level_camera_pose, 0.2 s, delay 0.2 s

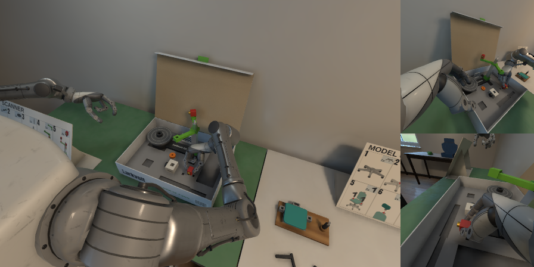R -27 778 540, -25 87 -42, -88 -2 48, 7, tips 16 34 134, 18 66 135, 7 47 74, -11 44 65. L -391 602 687, 57 68 -46, -63 0 -77, 50, tips 13 -18 134, 25 -84 135, 7 -84 135, -11 -43 72. Base. Camera 1678, 1 72 70, 100 -2 0
R493694385475587458412498548007t500500500i500500500m500500500r500500500 L402650422557568454437500423050t500500500i500500500m500500500r500500500 B500500500

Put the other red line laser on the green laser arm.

R479685377459587474446500584000t502518495i502483494m500500495r500502496 L402650421556568454437500423049
